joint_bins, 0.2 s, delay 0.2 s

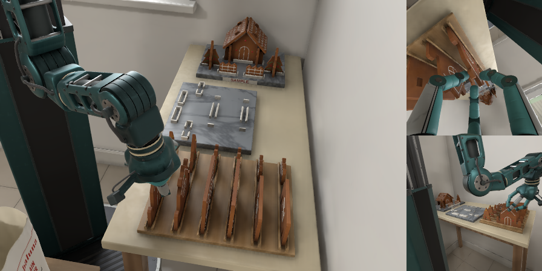R joints -13 2 109 9 -99 -149, 321 138 125, -49 33 -81, -83 9 55, 25, tips 0 -20 153, 18 10 153, -19 11 152. Torso joints 756. Base. Camera 824 -107 658, -64 45 -62, 54 84 5

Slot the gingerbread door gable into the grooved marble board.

127 127 128 128 129 129 16 128 132 128 126 127 128 131 127 128 128 128 128 128
